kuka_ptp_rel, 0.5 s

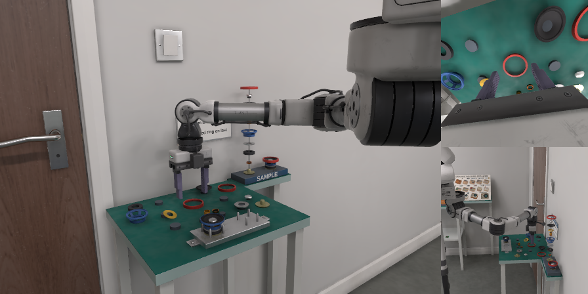R joints 58 82 -90 98 -98 92 -127, 755 -77 42, 0 0 -100, -22 -97 0, 68. Torso joints 632. Base. Camera 121 467 354, 67 -70 -22, -73 -69 -2

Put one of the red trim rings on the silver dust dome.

PTP_REL {A1 0.08, A2 -0.46, A3 -0.97, A4 0.07, A5 -1.00, A6 -0.60, A7 0.07}
